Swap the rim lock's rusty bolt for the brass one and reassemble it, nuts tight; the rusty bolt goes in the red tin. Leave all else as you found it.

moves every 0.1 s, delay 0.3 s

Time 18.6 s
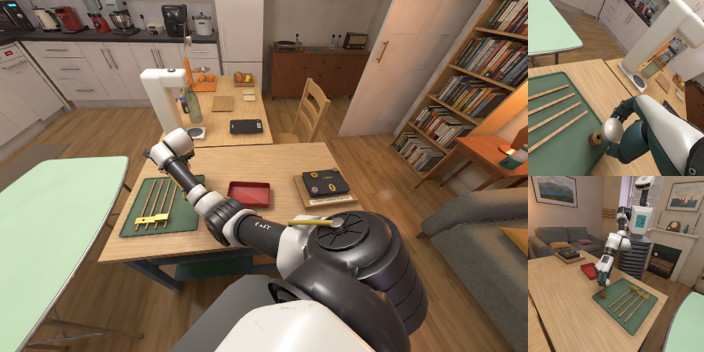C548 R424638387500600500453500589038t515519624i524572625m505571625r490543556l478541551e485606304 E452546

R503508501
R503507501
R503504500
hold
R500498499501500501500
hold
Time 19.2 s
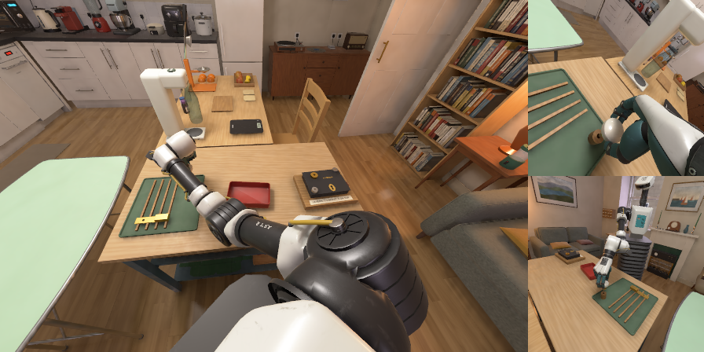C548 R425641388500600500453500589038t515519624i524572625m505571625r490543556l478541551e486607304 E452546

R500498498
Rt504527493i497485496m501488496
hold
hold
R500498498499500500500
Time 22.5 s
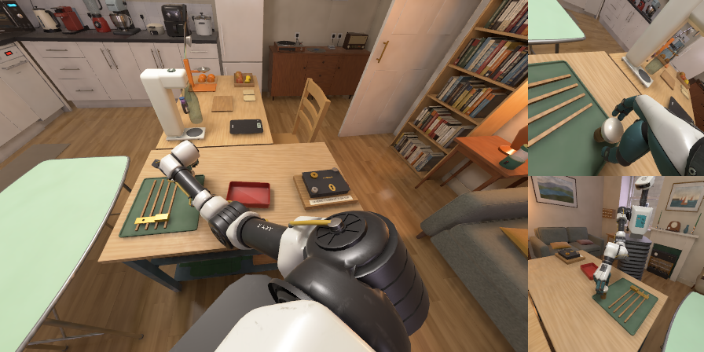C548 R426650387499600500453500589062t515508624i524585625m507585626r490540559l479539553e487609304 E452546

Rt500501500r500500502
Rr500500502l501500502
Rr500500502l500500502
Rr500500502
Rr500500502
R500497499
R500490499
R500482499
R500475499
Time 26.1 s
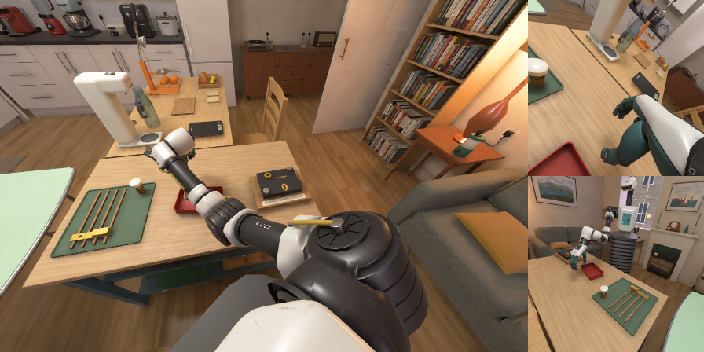C548 R425638387499600500453500588065t515507624i523586625m507587626r490540566l478539559e487606305 E452546

B476460486
B476461487
B477463487
B480467488
B484472490
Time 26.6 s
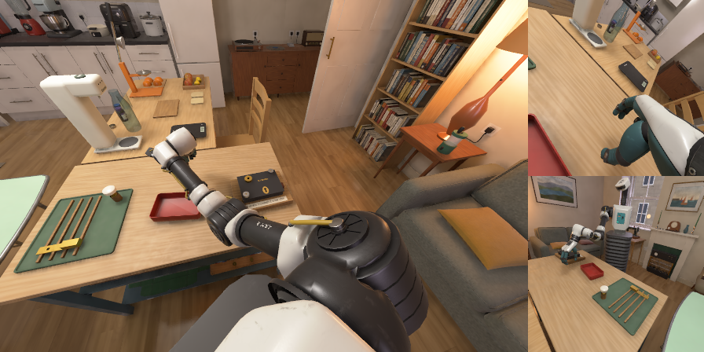C548 R426638387499600500454500589065t515507624i523586625m507587626r490540566l478539559e486607305 E452546

B489480493
B494488496
hold
hold
hold
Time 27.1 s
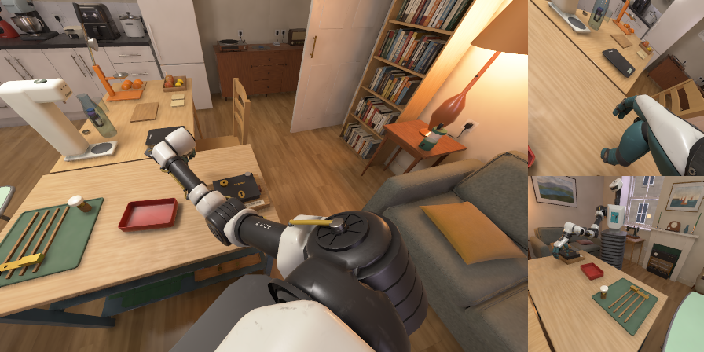C548 R425638387499600500453500589065t515507624i523586625m507587626r490540566l478539559e484606304 E452546

hold
hold
hold
hold
hold
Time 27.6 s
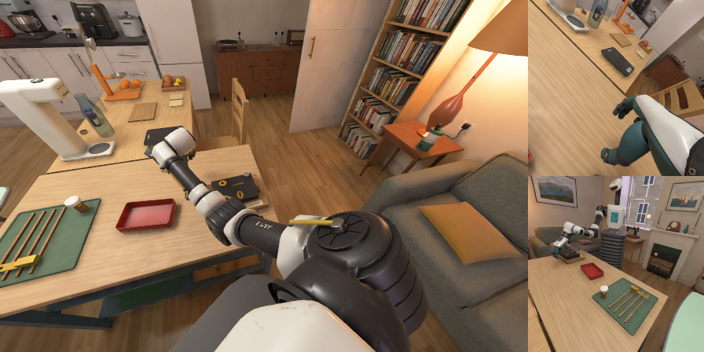C548 R426638387499600500453500589065t515507624i523586625m507587626r490540566l478539559e486606305 E452546

hold
hold
hold
E507501
E529502
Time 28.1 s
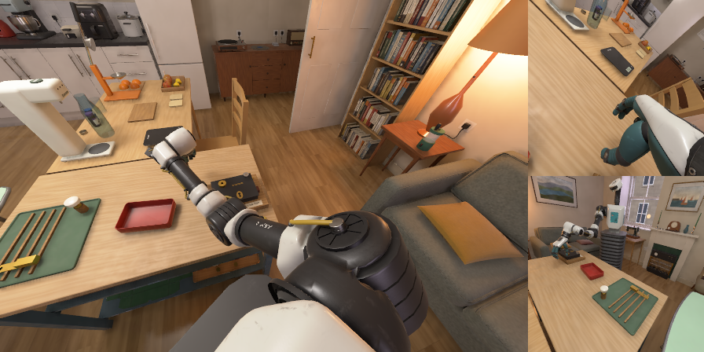C548 R426638388499600500453500589065t515507624i523586625m507587626r490540566l478539559e486606305 E452546

E561505
E594508
E616510
E619510
E603508
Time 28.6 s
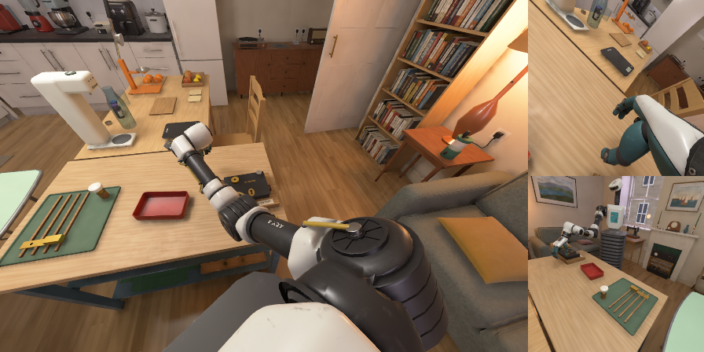C548 R440637394499600500462500592065t515507624i523586625m507587626r490540566l478539559e493606306 E457546

E572506
hold
hold
hold
hold
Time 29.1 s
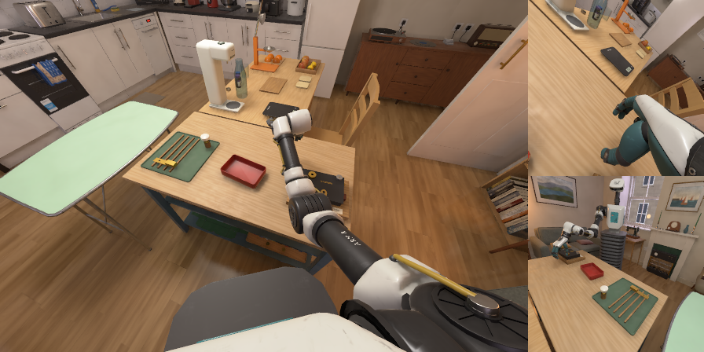C552 R540636403499600500518500598065t515507624i523586625m507587626r490540566l478539559e537605300 E490549

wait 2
R503491496500503500500
R508485492500507500500t500506500i500494500m500494500
R517487484500515500500t500512500i500488500m500488500
R526495476500523500500t500512500i500488500m500488500
R534500469500530499500t500503500i500499500m500498500
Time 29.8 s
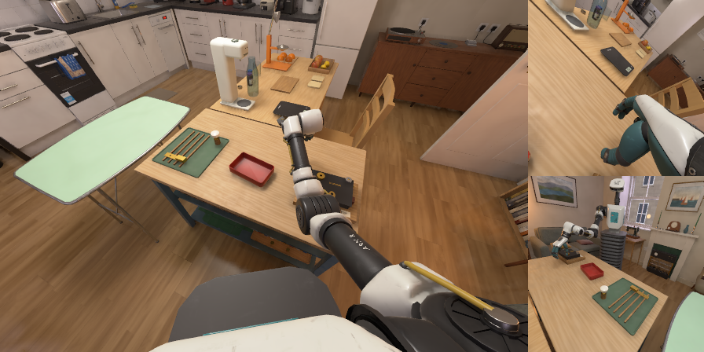C552 R547636401499600500522500597065t515507624i523586625m507587626r490540566l478539559e539605299 E492549

R540501466500534499500t501512498i500495499m499495498r500500498l501501499
R542501464500536499500t500501500i500498500m500498500r500501500l501500500
R542501464499537500500t500510498i500492499m500492498r500500498l500500499
R542501463499537500500t499497501i500501501m500501501r500500501l500500501
R542501464499536500500i500501501m500501501
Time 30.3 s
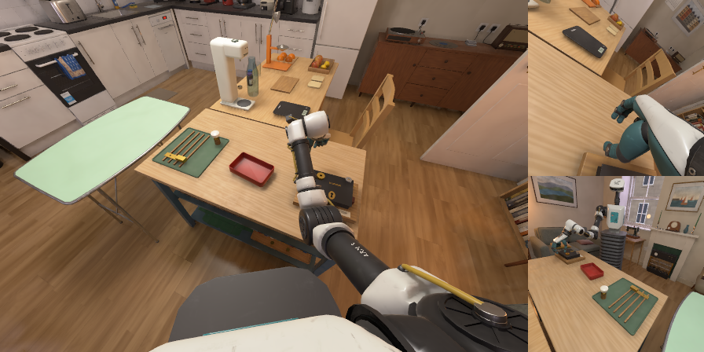C552 R560633390499600501558500582041t515520624i523576625m506576625r490540566l479539559e542612294 E492549

R542502464499536499500i500502500m500502501
R542501465499536499500
R537501468499533500500
R532500472499528500500
R523500479499521500500
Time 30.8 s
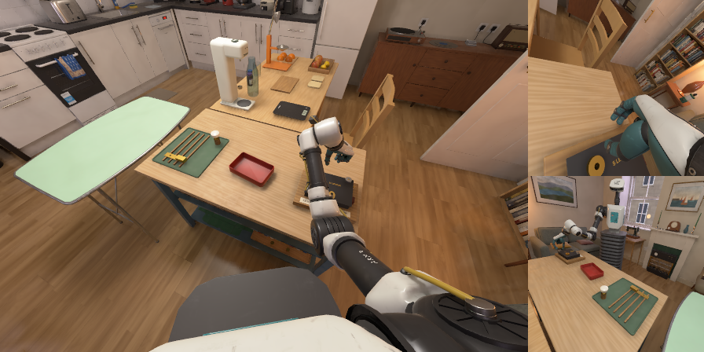C552 R580635373500600501594500535037t515521624i523573626m506573625r490540566l479539560e550616289 E492549

R516499485499514499500
R508499492500507500500
R503498496500503500500
hold
hold
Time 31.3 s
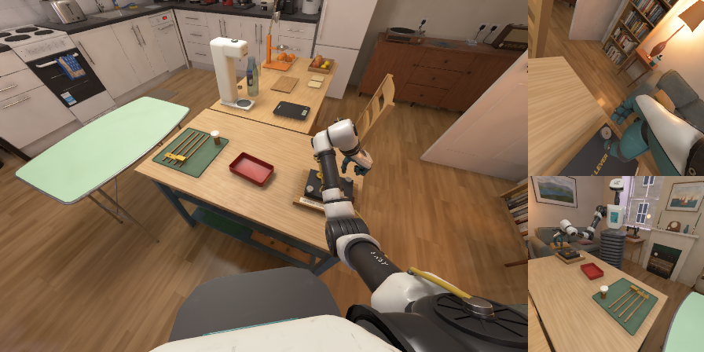C552 R594636361500600500600500493037t515521625i523573625m506573625r490540566l479539560e559616288 E492549

hold
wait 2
R498504498500504500500
R498510498500508500500
R498515498500512500500
R499516498500513500500
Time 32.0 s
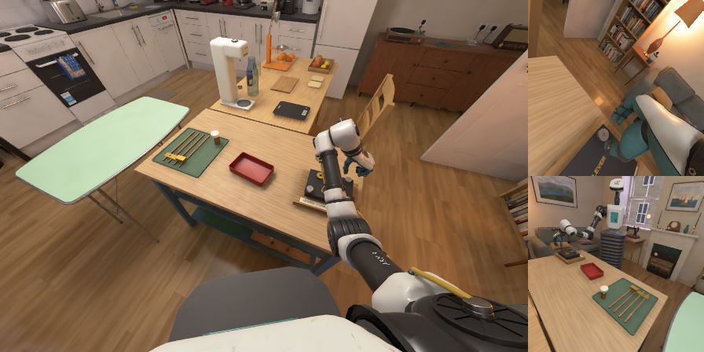C552 R595636360500600500600500490037t515521625i523573625m506573625r490540566l479539560e560616288 E492549

R499516498500513500500
R499514499500512500500
R499511499500508500500
R500508499500504500500
hold
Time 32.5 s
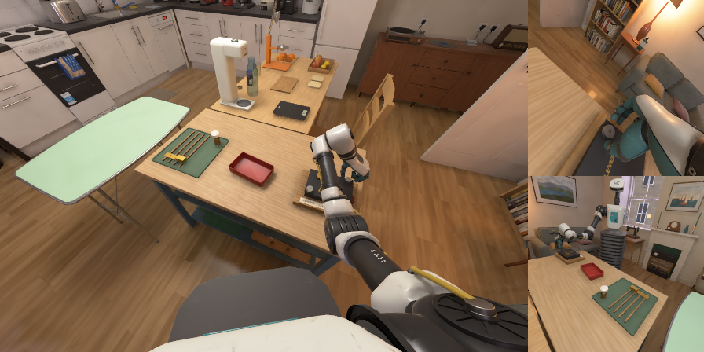C552 R595644360500600500596500471037t515521625i523573625m506573625r490540566l479539560e558615289 E492549

hold
R499498499
Rt500506500i500496500m500495500
hold
Rt500506500i500496500m500495500
Rt500505500i500496500m500495500
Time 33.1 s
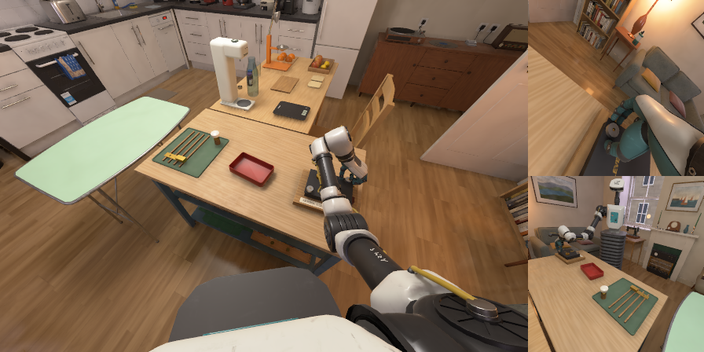C552 R595647360500600500594500466037t515521625i523573625m506573625r490540566l479539560e558614290 E492549

Rt500505500i500496500m500495500
Rt500502500i500496500m500495500
Rt500499500i500496501m500499500
Rt500503499i501500500m500499499
Rt501509498i500499499m500496498r500500499l500500499
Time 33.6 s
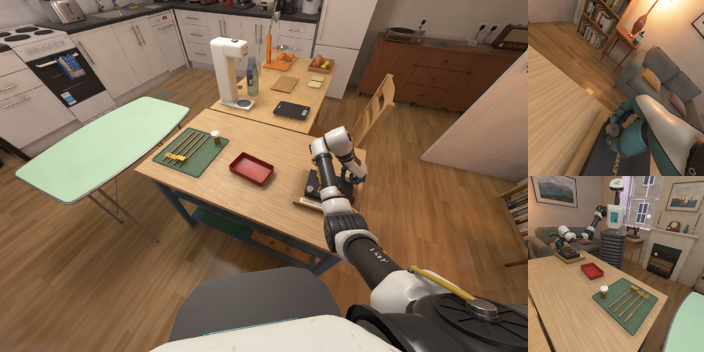C552 R595647360500600500594500466022t515528625i523566625m506565626r490540566l479539560e558614290 E492549

Rt501514496i499496498m500494498r500500497l500500497
R499498499500489500500t501514496i499495498m500494498l501500497
R500498499500468500500m500493498r500500497
R500498499501462499500i499494499r500500497l501501498
R500498499501475499500t502513496l500500498
Rt501514496m499494497r500500497l500500498
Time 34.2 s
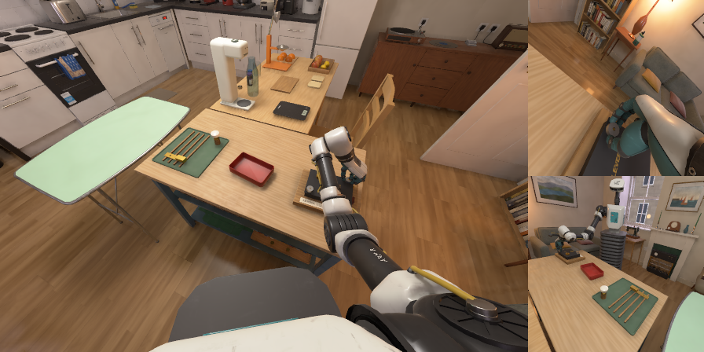C552 R595647360499600499595500470019t515530624i524565625m506564625r490540564l479539557e558615290 E492549

R499498500500499500500i499494498r500500497l500500498
Rl500501498
Rm500494498r500501497l500501498
hold
hold
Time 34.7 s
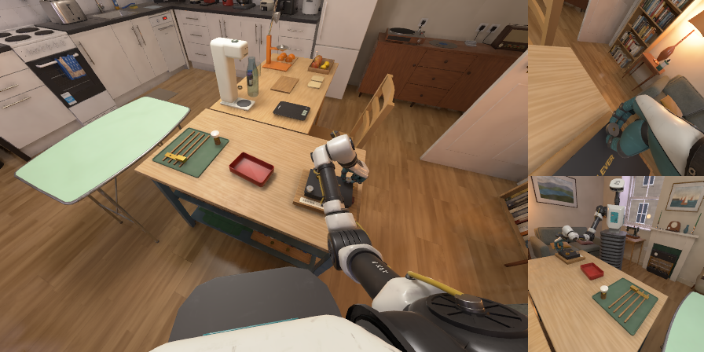C552 R595647360500600500600500504019t515530624i523564625m506563625r490540560l479540554e560620282 E492549

R500498500500479500500r499501499l500501499
R500498500500457501500
R500498499500442500500
R500498499501441500500t501515496r500502499
R499498500501441500500
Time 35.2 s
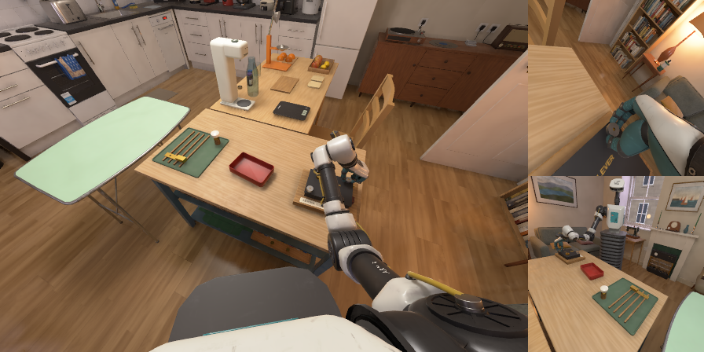C552 R595647360500600500599500510019t515530624i523564625m506563625r490541557l478541552e561621280 E492549

R499498500500440500500
R498498500500440500500
R498498500500440501500
R498498500500443502500
R498498499500446502500
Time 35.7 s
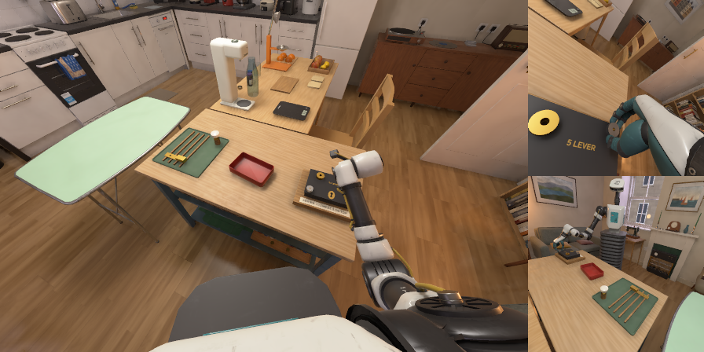C552 R595647360501600499549500587019t515530624i523564625m506562625r490543556l478542551e582623262 E492549

R498498499501449501500t499515496m500495498
R498498499501450501500
R498498499500450501500
R498499500500448501500
R498499500500446500500
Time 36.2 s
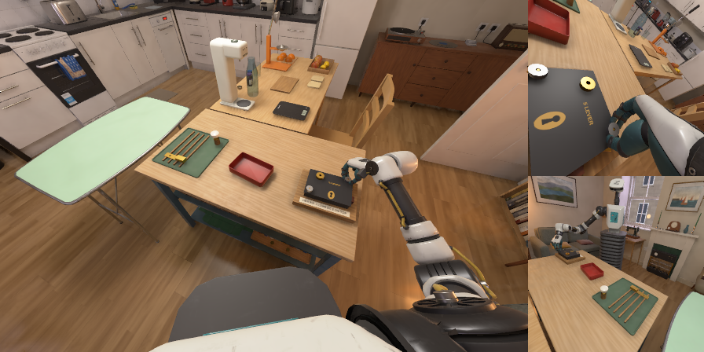C552 R594647360501600499459501591019t515530624i523565625m506563625r490543556l478542551e603608260 E492549

R498499500500445500500
R498498499500448500500t500511497i500495499m500495498
R497498498500463501500t500504499i500498499m500498499
R497498498500482500500t500499500i500501500m500501500
Rt500498500i500503500m500504500
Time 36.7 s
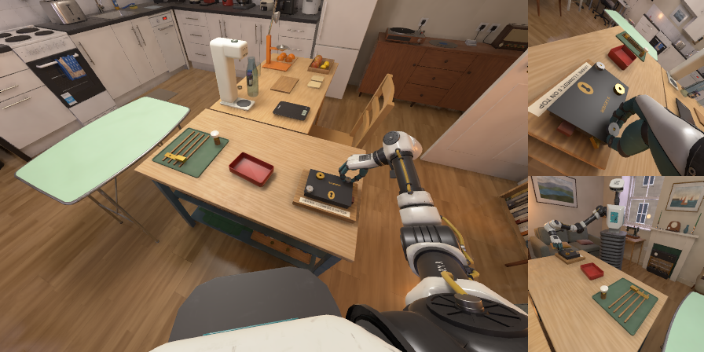C552 R595647360501600500405501530018t514531624i523565625m506563625r490543556l478542551e596603281 E492549

R499498498499502499500t499496499i500506500m500506500
R500499498499518499500t500495499m500506500r500499502l500500502
R500499499500537499500t500495499i500502500r500498506l500499503
R500499497500549499500t501498500i500501500r500498504
R499497497501552500500r500497504l501498505
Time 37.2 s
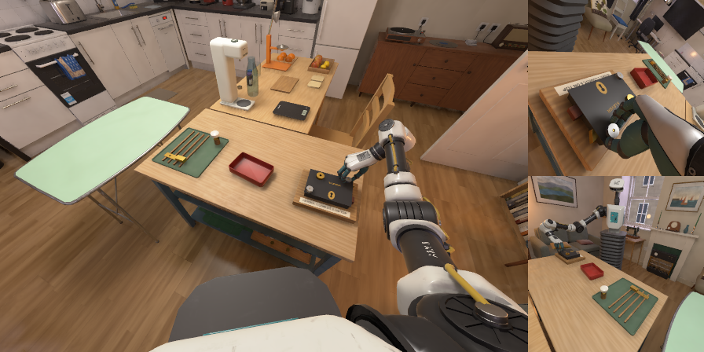C552 R594647360499600500400499498026t514526625i523567625m506566625r490543556l478542551e589598291 E492549

R498498498501553500500i500500501r500498504l500499503
R498498499501551500500l500500503
R498498500501550501500l500500502
R499498500501550500500r500500502
R498498500500551500500r500501501
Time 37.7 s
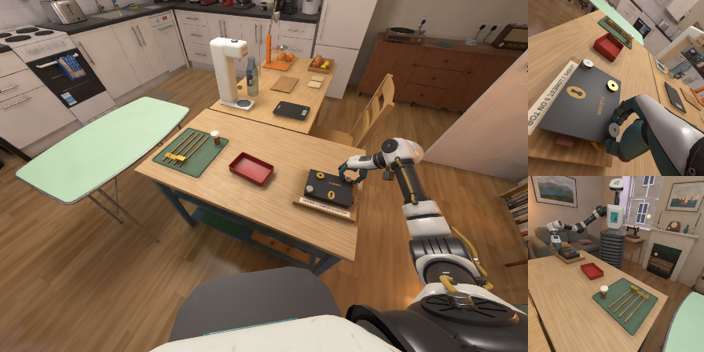C552 R594647360501600499424501565033t515522624i523571625m506570625r490539562l478540557e602605269 E492549

R498499499500552500500r500501501l501500501
R499499499500555500500r500501501
R499499499500557499500l501499501
R499498500500561499500
R499499500499564499500
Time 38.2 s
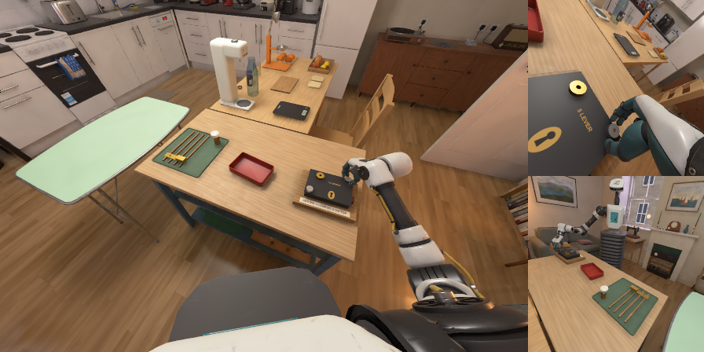C552 R594647360499600499497501600033t515523624i523570626m506570625r490540565l478540559e598614258 E492549

R499499500499566499500
R498499499499567499500
R498499499499567499500t500504500i500494499m501496500
R498498499499566500500
R498498499499555500500t500504500i500494500m500496500
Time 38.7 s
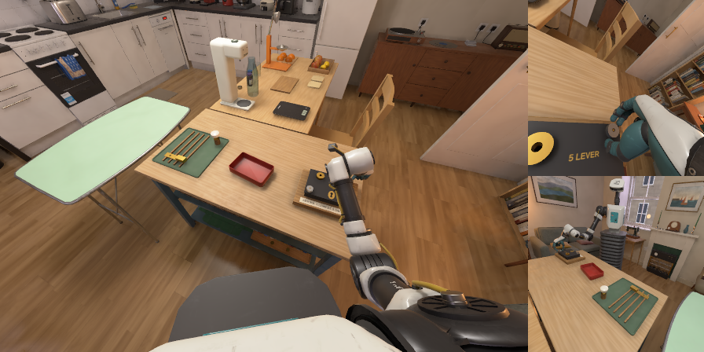C552 R595647360499600500583501556033t515523624i523570626m506570625r490540566l479539560e570624270 E492549

R498497498499533499500t500503500i500496500m500495500
R499498498t500503500i500501500
R499498498499502500500t500503500m500501500
R499498499500489501500t500499500i500499500m500499500
R499498499500466501500t500504499i500496500m499496499r500500499l500500499
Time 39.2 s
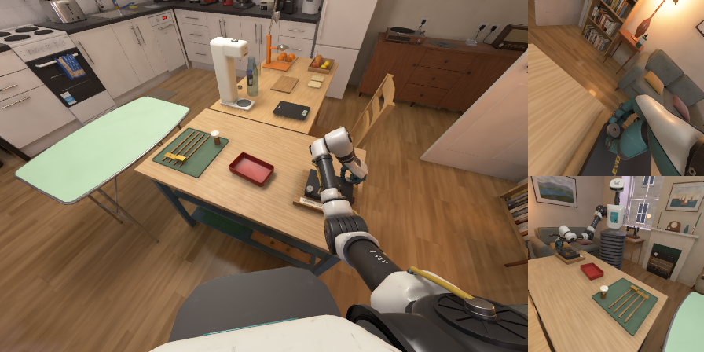C552 R595647360500600501595500468023t515527624i524564626m506566625r490540566l479539560e558614290 E492549

R499499499500445500500t500510498i499493499m499493498r500500497l500500497
R499498498500435500500t500509498
R499498498500434500500t500510497i499494498m500495498r500500497l501500497
R500498499500433500500t500511497i499493498m500494498r500500497l501501497
R499498499501434500500t499512496m500494497r500500497
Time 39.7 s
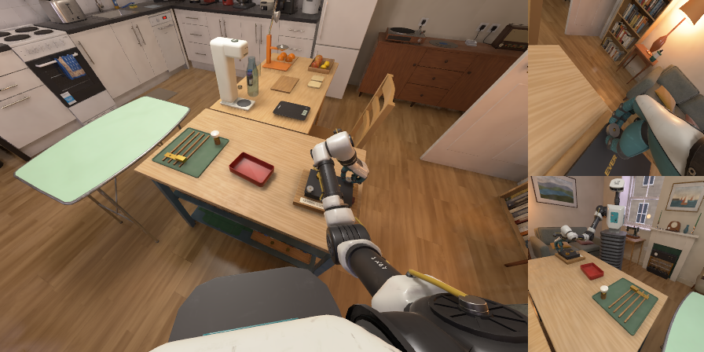C552 R595647360499600500600501492021t516528624i524564626m506564625r490540565l479539559e561620282 E492549

R499498499501436500500i499493498r500500497l500500498
R499498499501440501500r500500497l500500498
R499498499500443501500t499512497m500494498l500500498
R499498499500445501500
R500498499500447501500r500501498l500501499
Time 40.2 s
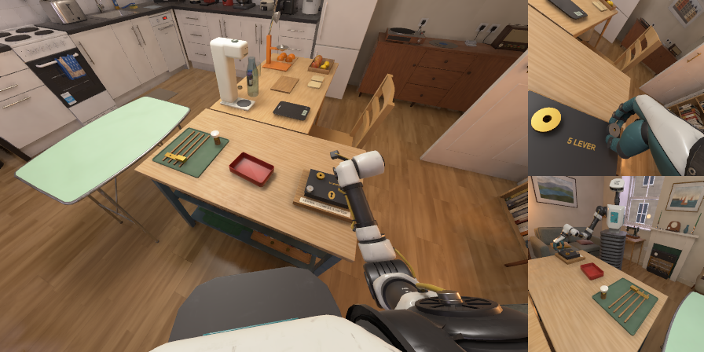C552 R595647360501600499545500589019t516529624i523563625m506563625r490540560l479540554e583622261 E492549

R500498499500449501500
R500498500500451501500
R500498500500450501500r499501499l500501499
R500498500500450501500
R500498500500449501500
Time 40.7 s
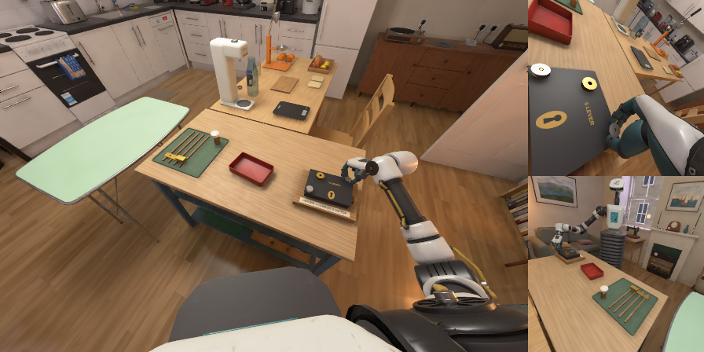C552 R594647360501600500457501590019t515529624i523562625m506564625r491541557l479540552e603608260 E492549

R500498500499448500500r500502499
R499498500499449500500t500510497i499495498m500496498r500501500
R498498499499464500500t499504499i500498499m500498499
R498497499500482501500t499499500i500501500m500501500r500499500
R498497499500495500500t499497500i500503500m500503500r500499500
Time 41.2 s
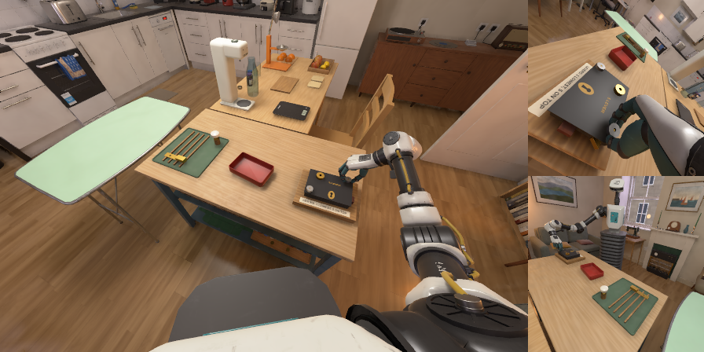C552 R595647360500600500407500538019t516529624i524562625m506563625r490542556l478541551e596603280 E492549

R499497499500502500500t499496500i500505500m500505500
R499498499499518499500t499495500i500507500m500506500r500498503l500499501
R500499498499537499500t499496500i500505500r500499506l501498505
R500499497500549500500t499499500i500502500r500499505l500499504
R499497497501552500500l500499503
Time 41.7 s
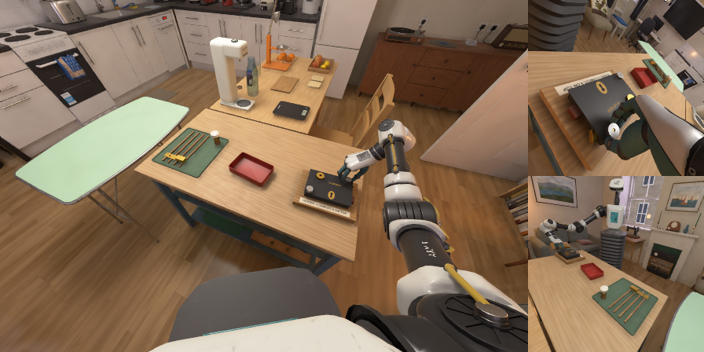C552 R594647360500600500400500497024t516526624i524565625m506565625r490542556l478541551e589598291 E492549

R498497498501552500500t500501500r500500502l500500502
R498498499500552501500r500500502
R498498500501551501500r500500502l501500502
R499498500501550500500r500500502
R498498499500551500500r500500502l500500502
